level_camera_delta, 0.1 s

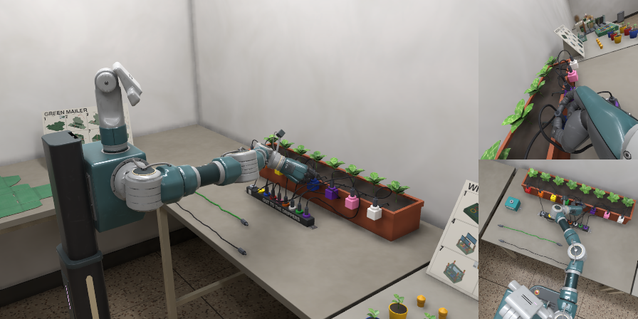R 264 702 1674, 75 49 45, 49 5 -87, 1, tips 17 36 105, 19 58 109, 7 45 62, -10 43 55, -22 42 50. Base. Camera 836, -1 35 94, 100 4 0

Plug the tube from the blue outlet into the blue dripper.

R497507501500500500499t502515492i503483489m500500501r500500501l500500501 B500500500
